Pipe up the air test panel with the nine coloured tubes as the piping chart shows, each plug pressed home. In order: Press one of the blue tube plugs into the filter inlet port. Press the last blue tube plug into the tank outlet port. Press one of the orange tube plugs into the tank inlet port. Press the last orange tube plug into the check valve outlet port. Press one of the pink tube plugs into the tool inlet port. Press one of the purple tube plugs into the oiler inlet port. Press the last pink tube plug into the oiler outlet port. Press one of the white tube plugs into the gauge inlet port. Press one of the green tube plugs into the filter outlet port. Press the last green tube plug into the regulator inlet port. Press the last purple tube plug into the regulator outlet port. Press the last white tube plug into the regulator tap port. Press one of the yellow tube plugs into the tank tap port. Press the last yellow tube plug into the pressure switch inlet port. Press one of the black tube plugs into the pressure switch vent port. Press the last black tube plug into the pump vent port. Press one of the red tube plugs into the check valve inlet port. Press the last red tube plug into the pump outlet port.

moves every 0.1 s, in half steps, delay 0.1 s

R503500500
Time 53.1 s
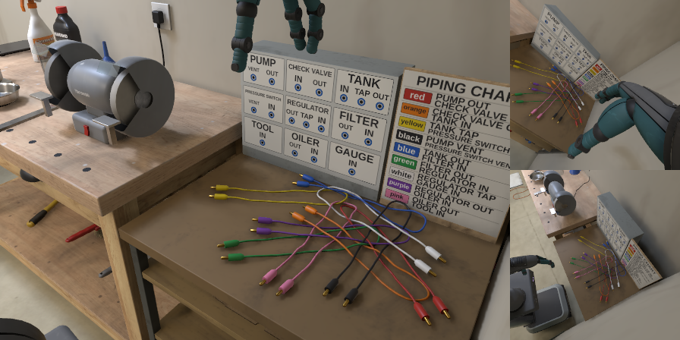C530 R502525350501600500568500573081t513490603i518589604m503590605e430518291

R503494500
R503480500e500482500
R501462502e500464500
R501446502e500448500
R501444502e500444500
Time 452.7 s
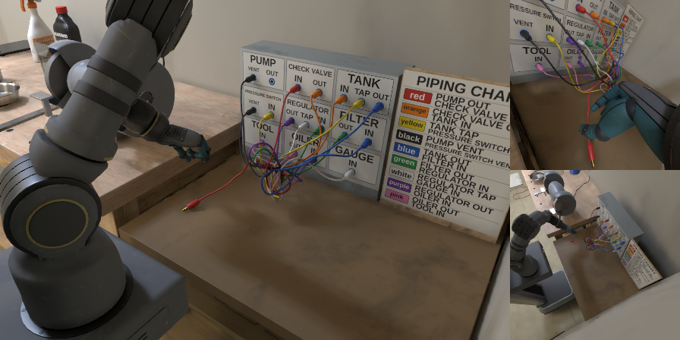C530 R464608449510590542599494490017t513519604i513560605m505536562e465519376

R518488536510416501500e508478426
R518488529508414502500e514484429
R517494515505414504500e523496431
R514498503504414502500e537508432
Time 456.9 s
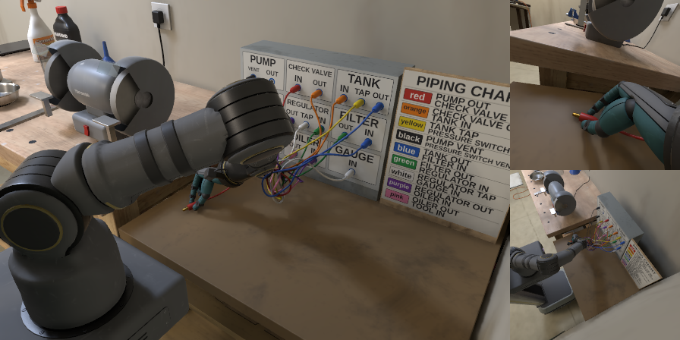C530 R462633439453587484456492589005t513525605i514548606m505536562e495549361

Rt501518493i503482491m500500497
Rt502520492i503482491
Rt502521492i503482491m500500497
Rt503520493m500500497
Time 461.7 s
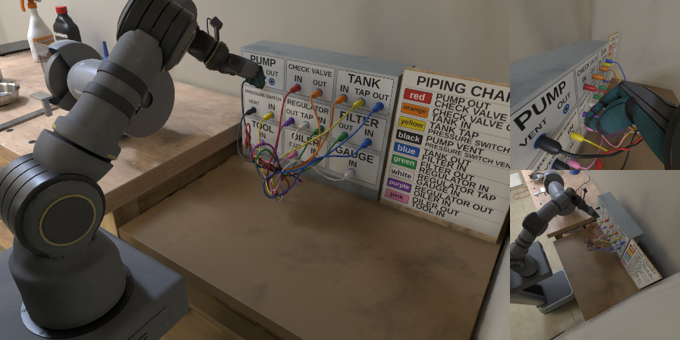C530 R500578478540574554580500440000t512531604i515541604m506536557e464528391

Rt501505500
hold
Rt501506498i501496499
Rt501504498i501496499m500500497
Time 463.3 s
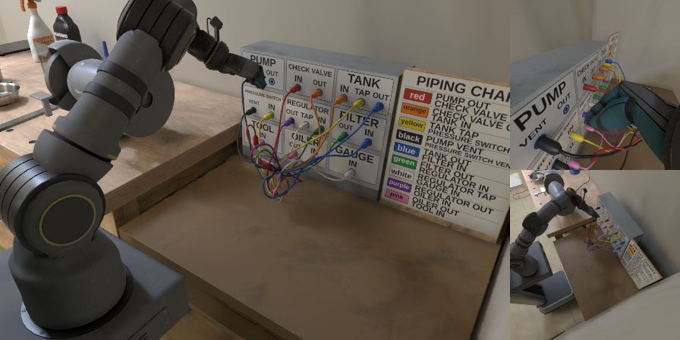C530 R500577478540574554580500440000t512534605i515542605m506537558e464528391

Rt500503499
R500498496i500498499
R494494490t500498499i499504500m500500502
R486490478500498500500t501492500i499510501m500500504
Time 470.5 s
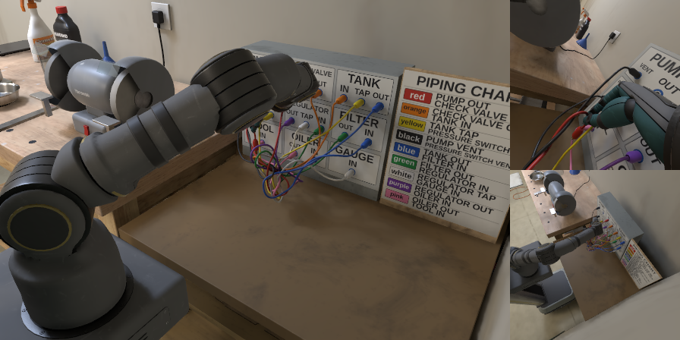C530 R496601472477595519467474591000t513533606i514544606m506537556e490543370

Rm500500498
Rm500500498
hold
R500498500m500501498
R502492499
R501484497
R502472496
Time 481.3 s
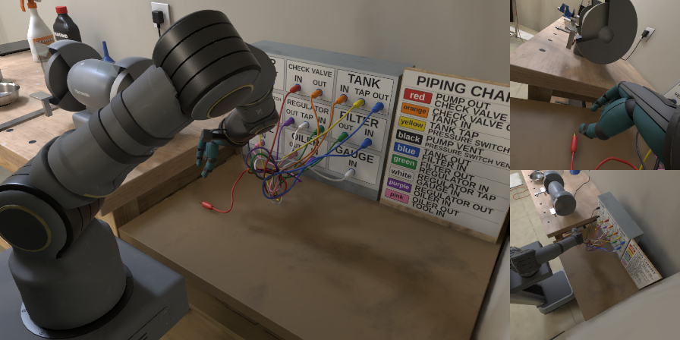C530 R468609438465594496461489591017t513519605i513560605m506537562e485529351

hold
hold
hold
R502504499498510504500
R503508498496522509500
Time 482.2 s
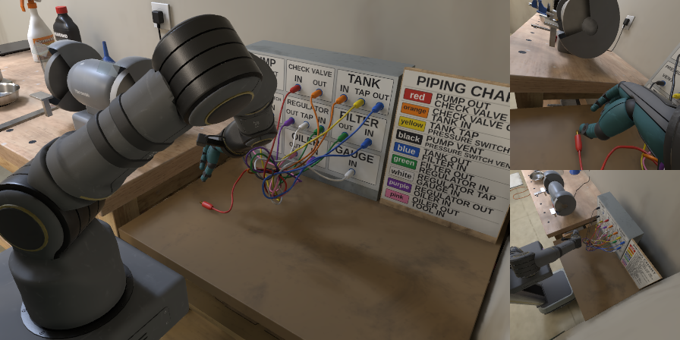C530 R469612437453588505491490599017t513519605i513560605m506537562e485530346

R508528490503574531500
R508528490506574532500
R505528490509572530500
R505532490510568527500
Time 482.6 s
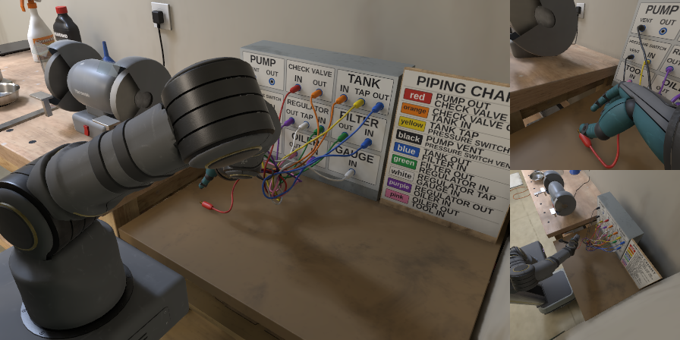C530 R470617436445578530535490593017t513519605i513560605m506537562e489541333

R506542491508554521500
R506552494507540515500
R503560498504522507500
R502564499
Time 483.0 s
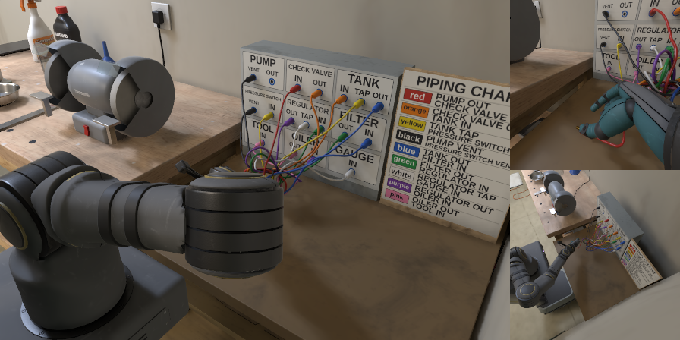C530 R471625436447571548560491580017t513519605i513560605m506537562e492562322

R498556501
R495546503500500500500
R493532504
R496522505
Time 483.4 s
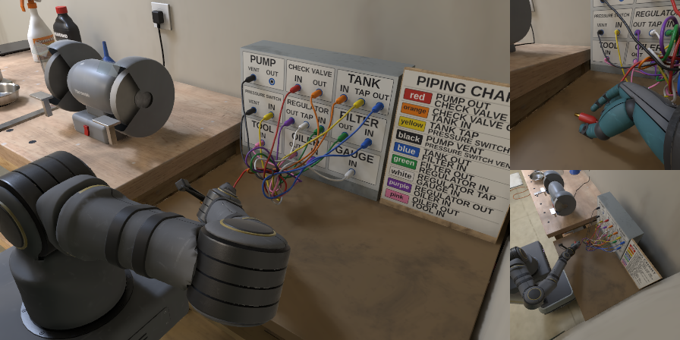C530 R470633436448570548560490579017t513519605i513560605m506537562e492572321

hold
hold
Rt496499500
hold
Rt494498500
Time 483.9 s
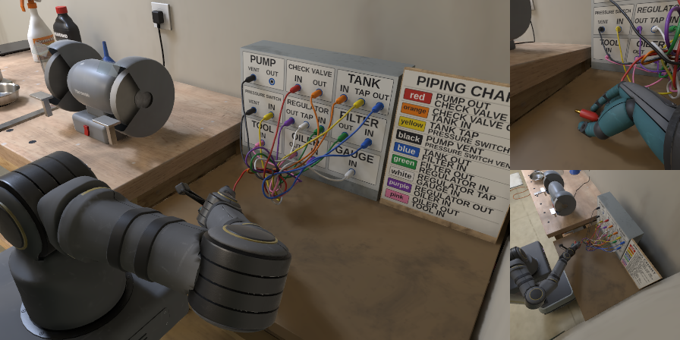C530 R470634436448570548560491579016t516520604i513560605m506537562e493573322

hold
Rt493498500
Rt492497500
Rt494501500i500498500
Rt496503500i500495500
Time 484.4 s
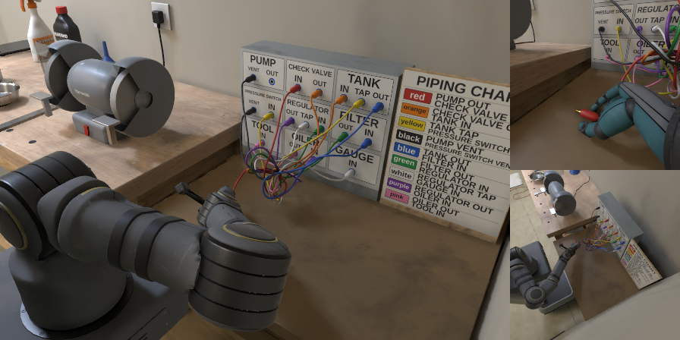C530 R470634436448570548560491579016t516520604i513560605m506537562e493572322

Rt497504500
Ri500495500
Rt497504500i501495500
Rt496504500i500495500
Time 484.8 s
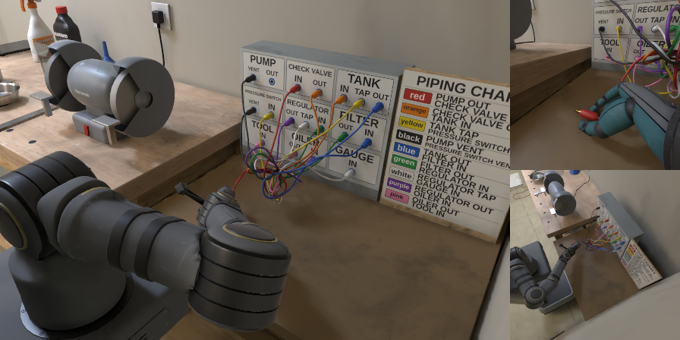C530 R470634436448570548560491579011t516523604i513555605m506537562e493573322

Rt496504500i500495500
Rt496504500i500495500
Rt496505500i501495500
Rt496503500i500499500
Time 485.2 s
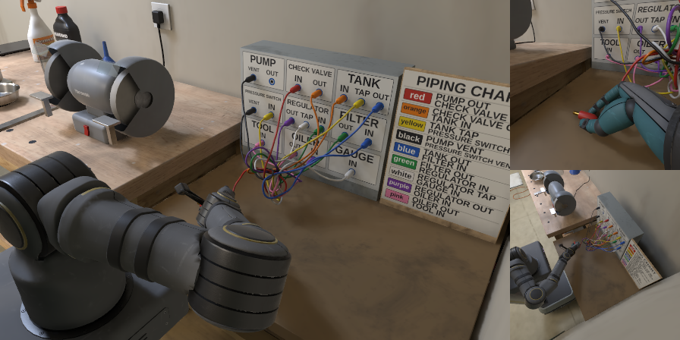C530 R470634436448570548560491579006t517525605i513550606m506537563e493573322

Rt497509497i502491497m500500499
Rt498517494i503483493m500500497
Rt498523491i504478490
Rm500500497
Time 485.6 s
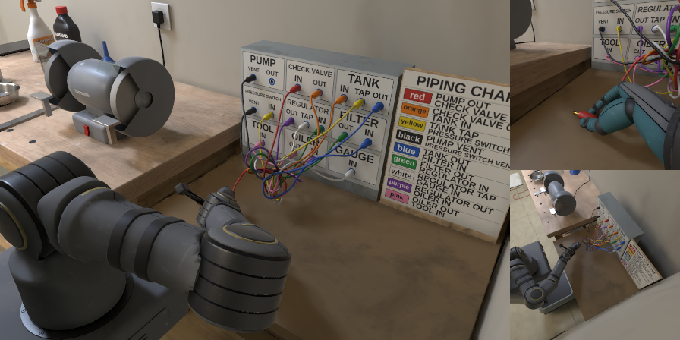C530 R470634436448570548560491579003t517527605i514548606m506537561e493573322

Rt498521492m500500497
hold
Rm500500497
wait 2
R501496502m500500498
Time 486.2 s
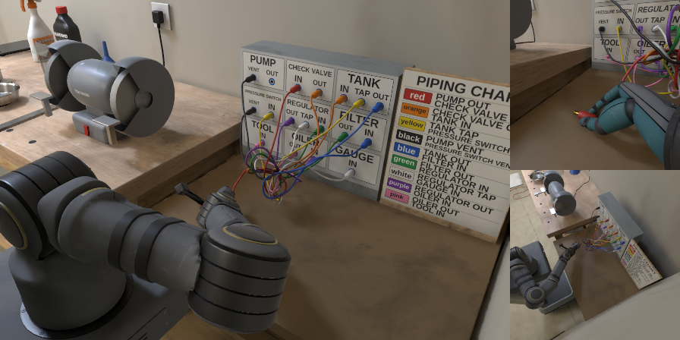C530 R470634436448570548560490579002t517528605i514548605m506537556e493573322

R501488502
R500470504
R500450504498500501500t499515495i503484494m500500498
R499428510497500502500t498510497i502489497
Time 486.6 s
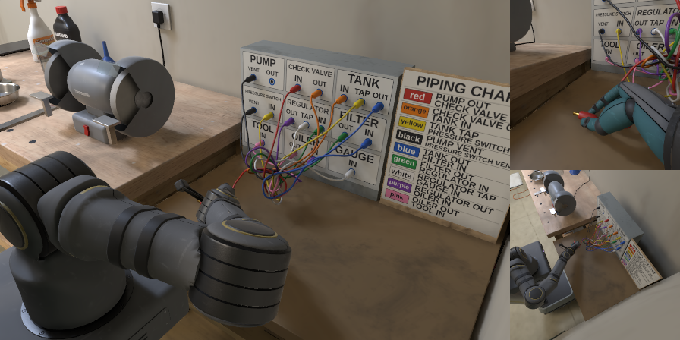C530 R470630437448570548560491579003t516528605i514548606m506537554e493569322

R498414515495500503500m500501498e497406518
R497404518496504505500t499511497i501487496e488400519
R498400523496510505500t500513496i501485494e481400519
R502398525496524505500t501516495i502484493
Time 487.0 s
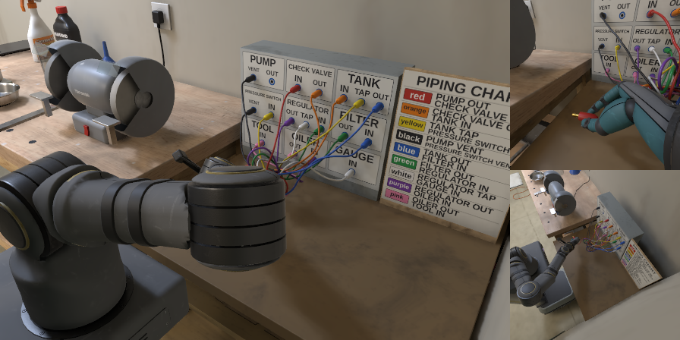C530 R470615439447571547562494578004t514527605i514548606m506538552e491552325

R508398528494536506500t501518493i503482492
R514398529494548506500t502520492i504481491
R519402533496558505500t502522491i504479490e475434528
R522410535497566502500e483448544
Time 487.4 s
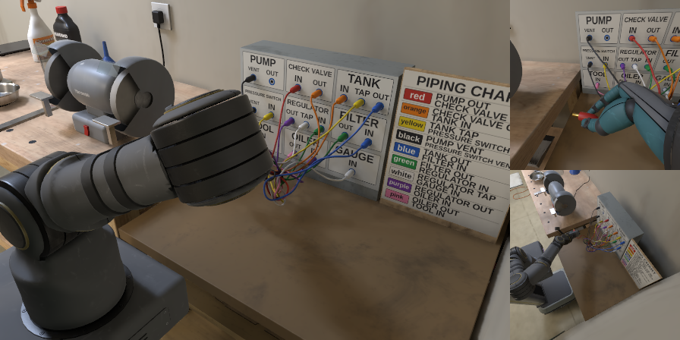C530 R472598445458571557580499560003t514528605i513548606m506538552e486537329

R525420536497572502500
R525432536498572501500
R524444534500568500500
R521458529499554498500
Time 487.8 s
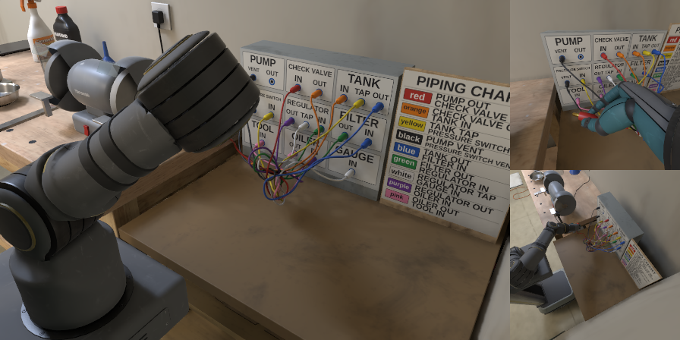C530 R477585451484572568597501523003t514528605i513548606m506538552e483529341

R516472521499538498500
R507484512499522498500
Rt501515495i503485494
Rt501510497i502490496
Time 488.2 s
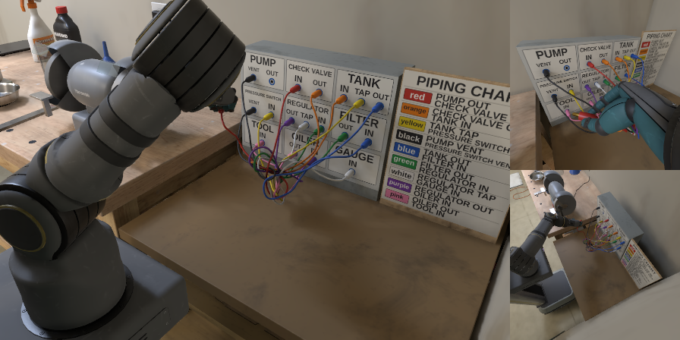C530 R479582454496572569600500506003t515528605i514548606m506538552e481525348

R503500501t500510497
hold
hold
hold
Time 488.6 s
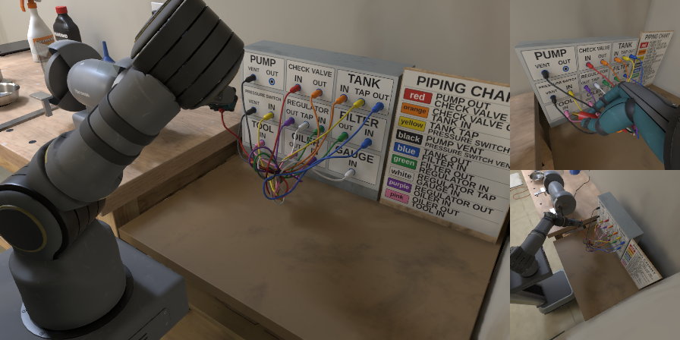C530 R479582454496572569600500505004t515527605i514549606m506538552e481525348

hold
R506498506500506500500
R511496514498514501500
R523492528498528501500e493494556
R533488541498540501500
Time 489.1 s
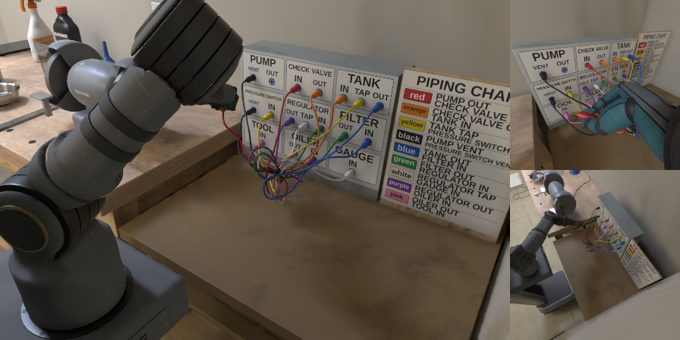C530 R481581456501572569600500498004t515527605i514549606m506538552e480524352

R543486553497552499500
R549484559497560499500
R551482562496562500500t501513496i502487495
R548484562497558499500t501515495i502485494
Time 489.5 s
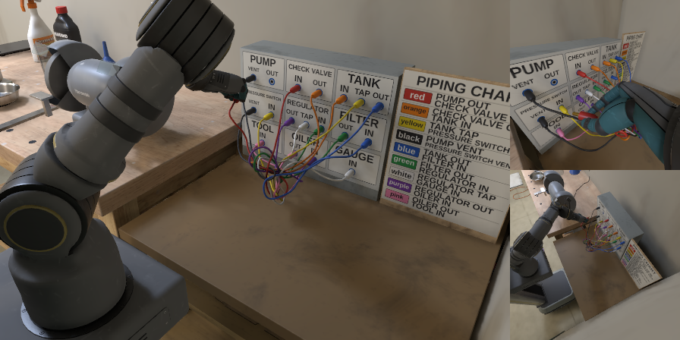C530 R489579465522573564594500467004t515527605i514549606m506538552e477525370

R546488558497548499500t501517494i502483493
R541494554497538499500t502519493i503481492
R536498546500528500500t502520492i504480491
R529502538500518500500t502521492i504479491
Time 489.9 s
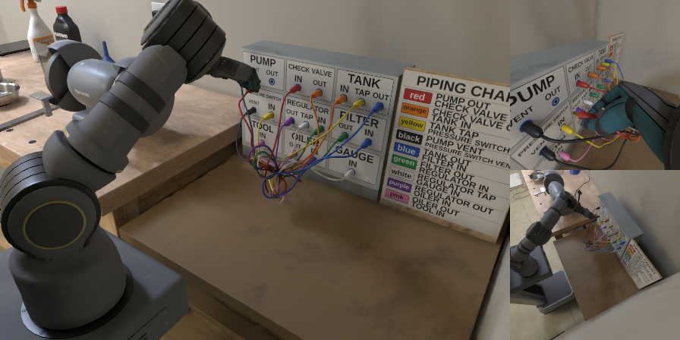C530 R497577475537575555583500444003t515528605i514548606m506538552e473532386

R522502527502510499500
R516500518500506500500
R510500508t501518493i503481492
Rt500512496i502487495
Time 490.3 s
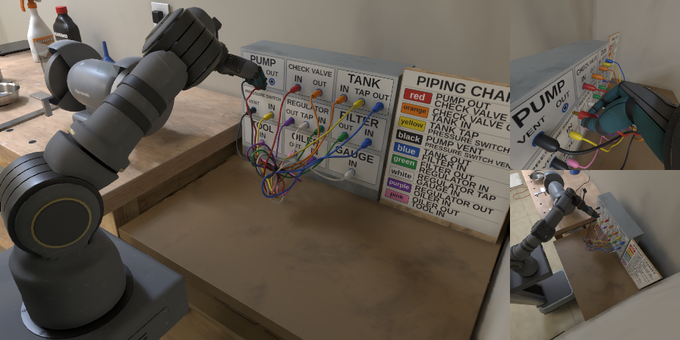C530 R500578478540575553580500440003t515528605i514548606m506538552e472535391

R503500501502500499500t500510497i501489496
hold
Rt501510497
hold
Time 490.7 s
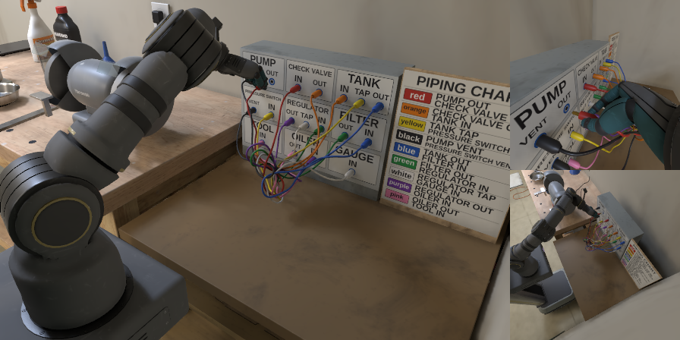C530 R500578479540574554580500440004t515527605i513549606m506538552e472535391

hold
hold
hold
hold
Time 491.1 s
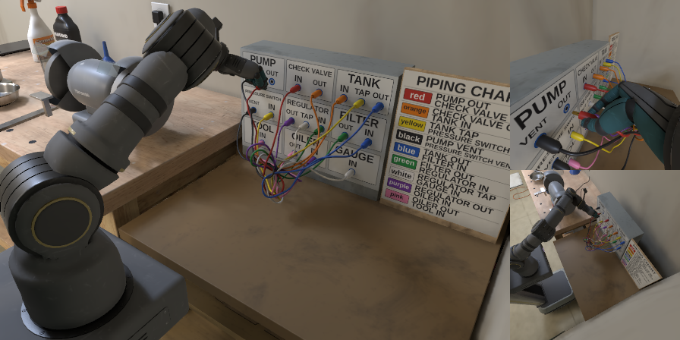C530 R500578479540574554580500440004t515527605i513549606m506538552e472535391

hold
R505496504497508502500
R508496509493514504500
R511496514493512504500
R511498514t501512497i502488496
